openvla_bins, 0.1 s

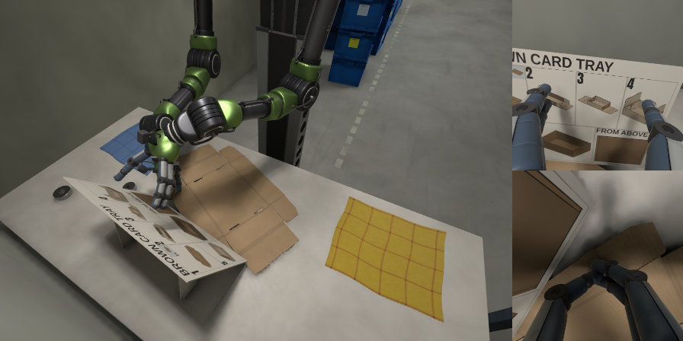R -282 67 823, 2 64 77, -11 -76 64, 0, tips 0 0 142, 12 0 144, -12 0 144. L -278 43 559, -47 88 -9, -83 -41 37, 126, tips 0 74 146, 12 -73 147, -12 -74 147. Base. Camera 693, -2 -66 -76

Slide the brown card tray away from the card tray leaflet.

128 125 127 128 128 128 20 128 124 129 128 131 129 128 131 129 128 128 128 128 128 128 255 128 128 128 128 128 128 128 128 128 128 128 128
